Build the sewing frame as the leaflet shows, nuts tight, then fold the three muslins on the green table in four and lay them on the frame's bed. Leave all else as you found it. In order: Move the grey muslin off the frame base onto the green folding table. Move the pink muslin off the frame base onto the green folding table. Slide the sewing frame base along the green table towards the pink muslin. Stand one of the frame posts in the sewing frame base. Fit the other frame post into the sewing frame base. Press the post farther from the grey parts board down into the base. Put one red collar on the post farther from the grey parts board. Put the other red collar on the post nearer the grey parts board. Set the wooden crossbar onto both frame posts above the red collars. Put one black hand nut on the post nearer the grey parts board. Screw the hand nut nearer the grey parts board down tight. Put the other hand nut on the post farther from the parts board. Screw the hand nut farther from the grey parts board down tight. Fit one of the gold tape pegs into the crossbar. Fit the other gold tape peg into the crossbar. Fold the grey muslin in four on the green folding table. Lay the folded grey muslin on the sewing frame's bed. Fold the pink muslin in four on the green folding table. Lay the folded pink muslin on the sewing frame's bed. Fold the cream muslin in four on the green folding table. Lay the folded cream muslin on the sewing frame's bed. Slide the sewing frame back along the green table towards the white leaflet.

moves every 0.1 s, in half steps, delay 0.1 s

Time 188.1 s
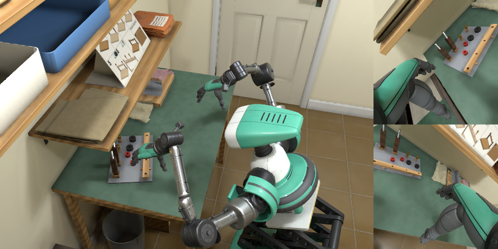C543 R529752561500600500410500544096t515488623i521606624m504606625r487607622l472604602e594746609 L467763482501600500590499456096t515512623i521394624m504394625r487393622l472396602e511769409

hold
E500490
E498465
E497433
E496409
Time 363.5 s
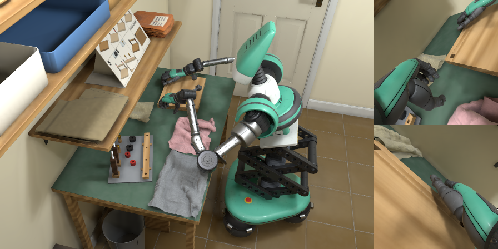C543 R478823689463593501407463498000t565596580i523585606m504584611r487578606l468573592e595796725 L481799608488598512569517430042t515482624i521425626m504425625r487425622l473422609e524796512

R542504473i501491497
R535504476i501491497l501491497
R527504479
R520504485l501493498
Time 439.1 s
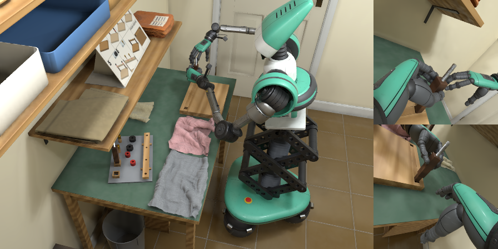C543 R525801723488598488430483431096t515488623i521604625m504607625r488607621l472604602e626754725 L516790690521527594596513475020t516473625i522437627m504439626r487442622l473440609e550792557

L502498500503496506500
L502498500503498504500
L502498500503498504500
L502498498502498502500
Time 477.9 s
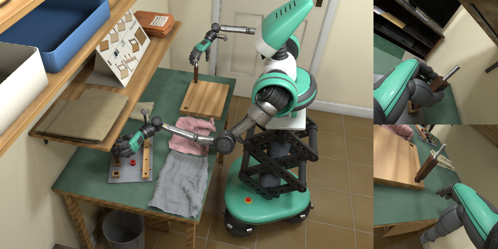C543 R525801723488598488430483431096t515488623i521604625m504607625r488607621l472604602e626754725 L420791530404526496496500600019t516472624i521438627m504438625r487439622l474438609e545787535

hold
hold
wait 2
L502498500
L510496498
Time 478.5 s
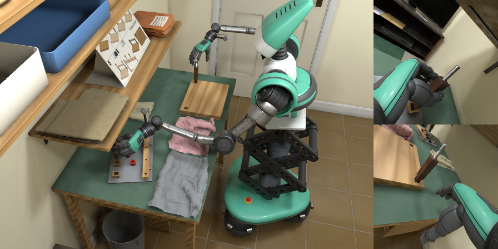C543 R525801723488598488430483431096t515488623i521604625m504607625r488607621l472604602e626754725 L420790530404526496496500600019t516472624i521438627m504438625r487439622l474438609e545787535

L520496499500502500500
L532494499500504500500
L540492500500504500500
L551492500500506500500
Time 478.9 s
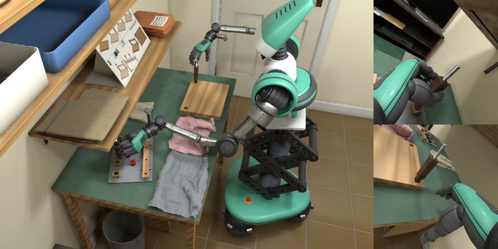C543 R525801723488598488430483431096t515488623i521604625m504607625r488607621l472604602e626754725 L425789530404526498497500600019t516472624i521438627m504438625r487439622l473438609e548790533

L559492501500508500500e549522462
L565490502500508500500e554520457
L570488505500508500500
L570490509500510500500
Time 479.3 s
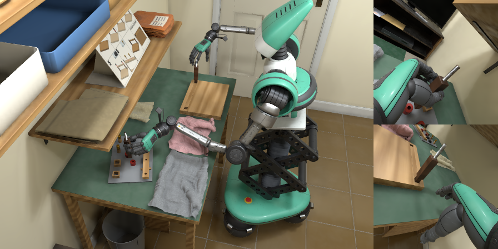C543 R525801723488598488430483431096t515488623i521604625m504607625r488607621l472604602e626754725 L437787530404527502502500600019t516472624i521438627m504438625r487439622l473438609e558794525

L565490512500512500500
L557492513500516500500
L549494517500520500500
L546496521498524500500e549492452
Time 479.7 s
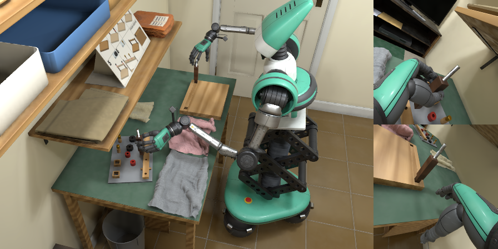C543 R525801723488598488430483431096t515488623i521604625m504607625r488607621l472604602e626754725 L450785533404527512512500599019t516472624i521438627m504438625r487439622l473438609e570797519

L545498525500528500500
L545496525500530500500
L543496528500528500500
L541496532500528500500
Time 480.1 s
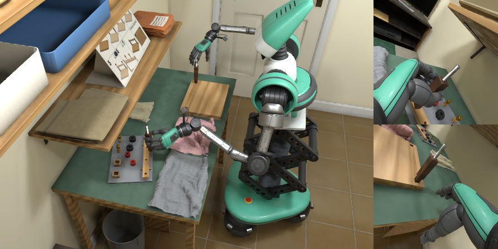C543 R525801723488598488430483431096t515488623i521604625m504607625r488607621l472604602e626754725 L459784538408527530531500595019t516472624i521438627m504438625r487439622l473438609e580795509

L540498534500528500500
L540496534500528500500e534472458
L538496536500530500500
L539496540500530500500
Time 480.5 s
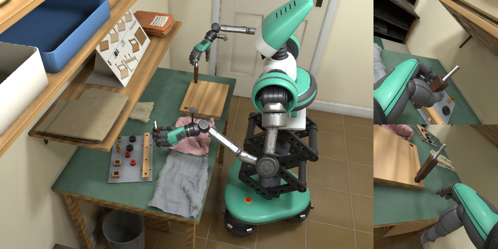C543 R525801723488598488430483431096t515488623i521604625m504607625r488607621l472604602e626754725 L468784546416527547549500587019t516472624i521438627m504438625r487439622l473438609e588791501

L537498541500528500500
L535498541500528500500e516472471
L531500544500528500500e509468468
L532500546500528500500e506470471
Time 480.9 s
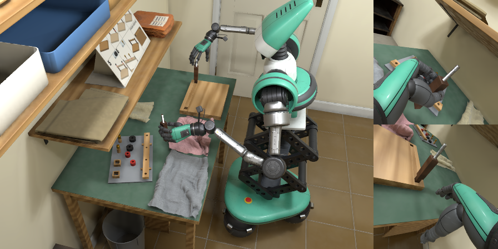C543 R525801723488598488430483431096t515488623i521604625m504607625r488607621l472604602e626754725 L475783555427526563566500575019t516472624i521438627m504438625r487439622l473438609e593786495

L530498546500528500500e502472475
L528498546500530500500
L524498547500530500500
L522500547500528498500
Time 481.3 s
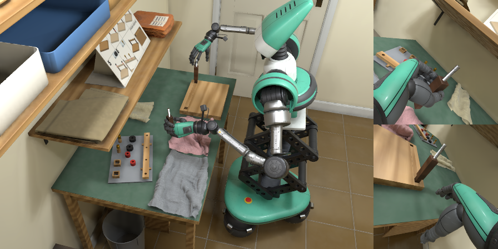C543 R525801723487598488430483431096t515488623i521604625m504607625r488607621l472604602e626753725 L482783565442526577580500561019t516472624i521438627m504438625r487439622l473438609e594780490

L522500547500528498500
L520500549498528500500
L516500550498528500500
L514500552500528500500e459470486
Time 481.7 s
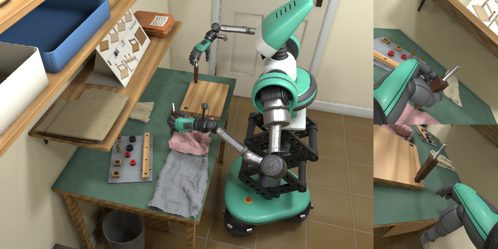C543 R525801723488598488430483431096t515488623i521604625m504607625r488607621l472604602e626754725 L486783576458527587590500544019t516472624i521438627m504438625r487439622l473438609e589775486

L516502552500528500500e458470488
L516504552500528500500
L516504552500528500500
L517502556500528500500
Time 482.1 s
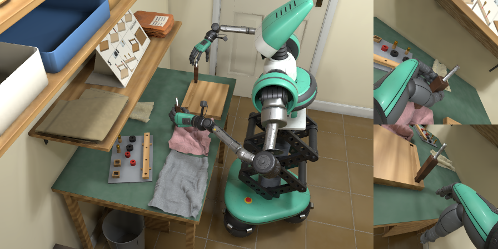C543 R525801723488598488430483431096t515488623i521604625m504607625r488607621l472604602e626754725 L490784588476526593597500525019t516472624i521438627m504438625r487439622l473438609e581770484

L515504556500528500500
L515506558500528500500
L515506558498528498500
L514506561498528498500
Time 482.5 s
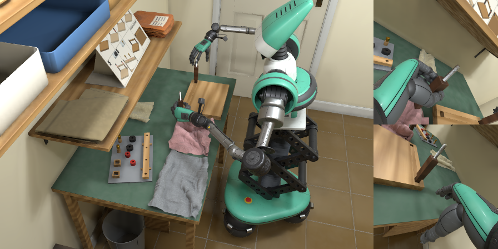C543 R525801723488598488430483431096t515488623i521604625m504607625r488607621l472604602e626753725 L494785600495526597600500505019t516472624i521438627m504438625r487439622l473438609e571767486

L514506561500526500500
L514508563500524500500
L514510563500520500500
L513510557498516500500
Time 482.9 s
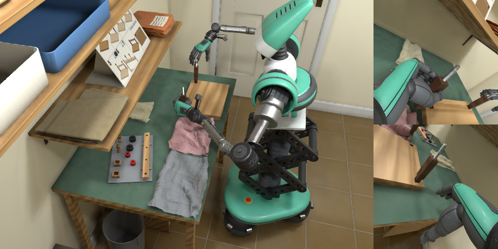C543 R525801723488598488430483431096t515488623i521604625m504607625r488607621l472604602e626753725 L498786614513526596599500486019t516472624i521438627m504438625r487439622l473438609e559764491

L514510552500512500500
L511508545500508500500
L508510539500506500500
L507506529498504500500
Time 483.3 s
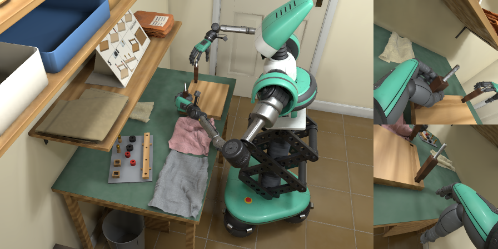C543 R525801723488598488430483431096t515488623i521604625m504607625r488607621l472604602e626753725 L500788624521526594598500478019t516472624i521438627m504438625r487439622l473438609e552766497

L505504521500504500500
L504502512
hold
hold
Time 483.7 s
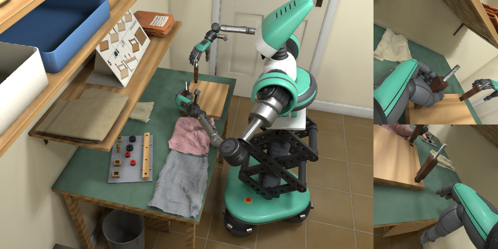C543 R525801723488598488430483431096t515488623i521604625m504607625r488607621l472604602e626753725 L501789628523526594597500476019t516472624i521438627m504438625r487439622l473438609e549768500

L500498500
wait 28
L500500500500500502500
L500502500
L500502500503498504500
L500502502505498505500
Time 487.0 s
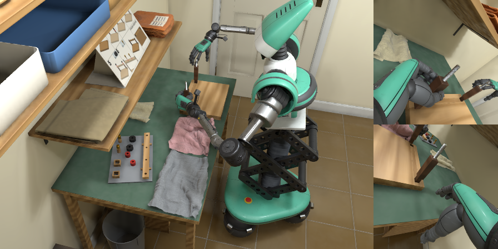C543 R525801723488598488430483431096t515488623i521604625m504607625r488607621l472604602e626754725 L501790628523526594597501476019t516472624i521438627m504438625r487439622l473438609e549768501

L500504502505498505500
L500504502505496503500
L500504502505496503500
L500504502505498503500
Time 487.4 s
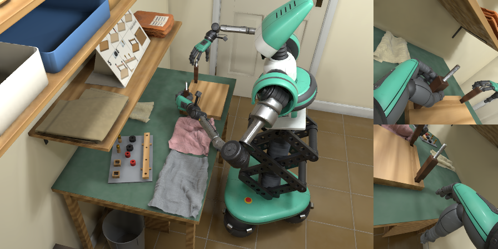C543 R525801723488598488430483431096t515488623i521604625m504607625r488607621l472604602e626754725 L501790629520524595597505478019t516472624i521438627m504438625r487439622l473438609e552773502

L498502500503498504500
L498502500503498504500
hold
hold
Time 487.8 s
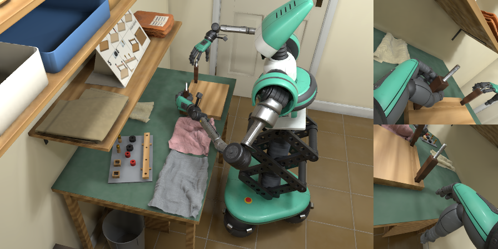C543 R525801723488598488430483431096t515488623i521604625m504607625r488607621l472604602e626754725 L501791629518522596598507480019t516472624i521438627m504438625r487439622l473438609e555777503

hold
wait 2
L502498502
hold
hold
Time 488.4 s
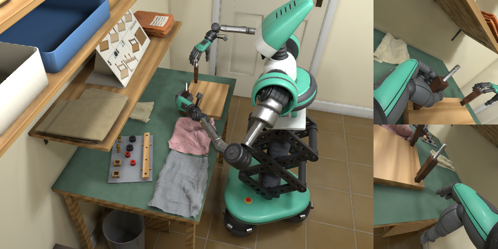C543 R525801723488598488430483431096t515488623i521604625m504607625r488607621l472604602e626754725 L501791629518522596598508480019t516472624i521438627m504438625r487439622l473438609e555777503

L500498500
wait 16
L500500498l499495500
L498502498
L498504498
L500504500
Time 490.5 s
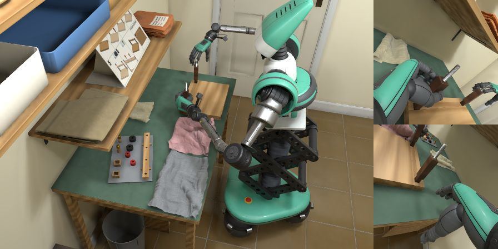C543 R525801723488598488430483431096t515488623i521604625m504607625r488607621l472604602e626754725 L501791629518522596598508480019t516472624i521438627m504438625r487439622l473433609e555777503

L502504500
L502504500
L500504500
L500506500
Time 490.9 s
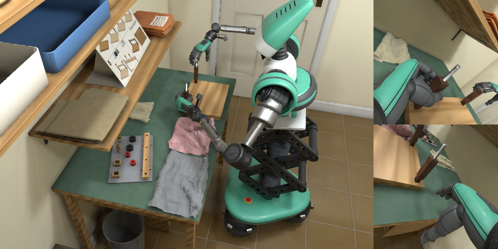C543 R525801723488598488430483431096t515488623i521604625m504607625r488607621l472604602e626754725 L501792629518522596598508480019t516472624i521438627m504438625r487439622l472433609e555778503

L500508500
L500510500
hold
hold
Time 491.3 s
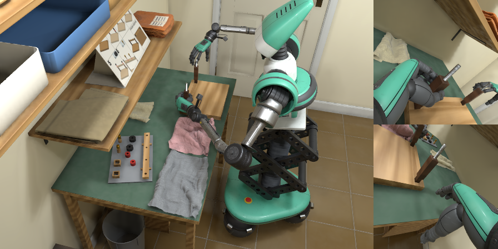C543 R526801723487598488430483431096t515488623i521604625m504607625r488607621l472604602e626754725 L501793629518521596598508480019t518472624i521437627m504438625r487439622l472433609e555778504

hold
hold
Lt497487500
Lt497485500
Lt497485499
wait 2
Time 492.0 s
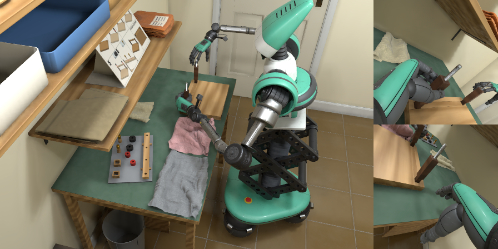C543 R526801723487598488430483431096t515488623i521604625m504607625r488607621l472604602e626754725 L501793629518521596598508480019t517472627i521437627m504438625r487439622l472433609e555778504

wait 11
L498506498
L497508496
L497512496
L499514496
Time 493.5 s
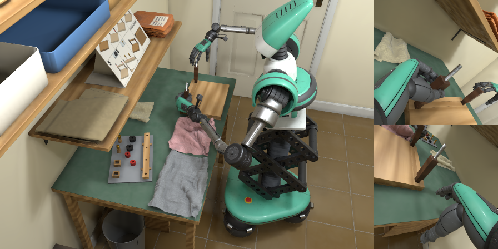C543 R526801723487598488430483431096t515488623i521604625m504607625r488607621l472604602e626754725 L501793629518521596598508480019t517472627i521437627m504438625r487439622l472433609e555778504

L499514496
L499514496
L497514496
L497512496
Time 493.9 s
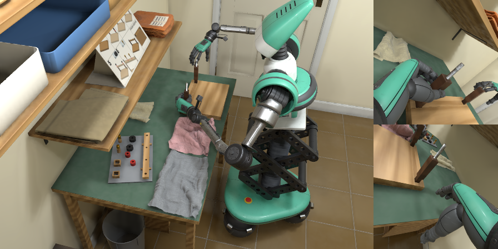C543 R526801723487598488430483431096t515488623i521604625m504607625r488607621l472604602e626754725 L501794629518521596598509480019t518471627i521437627m504438625r487439622l472433609e556779504

hold
hold
hold
hold
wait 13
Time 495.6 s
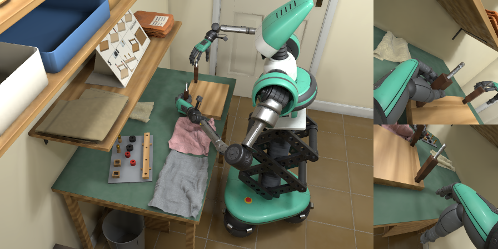C543 R526801723487598488430483431096t515488623i521604625m504607625r488607621l472604602e626754725 L501795629518521596598508480019t518471627i521437627m504438625r487439622l472433609e556779504

L500508498
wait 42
L500508498498502500500
L497506496498504498500
L497506496498506498500
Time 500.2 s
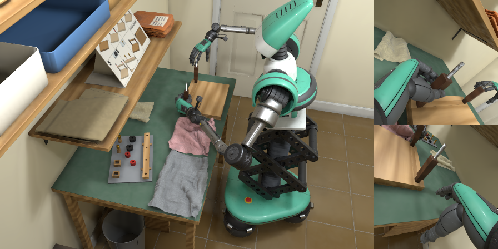C543 R526801723487598488430483431096t515488623i521604625m504607625r488607621l472604602e626754725 L501795629519522596597509479019t518471627i521437627m504438625r487439622l472433609e556779504

L497506496500506498500
L497506496500506500500
L499506496498504500500
L499506496498504498500
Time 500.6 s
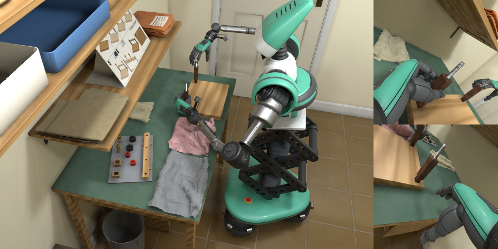C543 R526801723487598488430483431096t515488623i521604625m504607625r488607621l472604602e626754725 L500795628523521595596509475019t518471627i521437627m504438625r487439622l472433609e552775503

L500504498
hold
hold
hold
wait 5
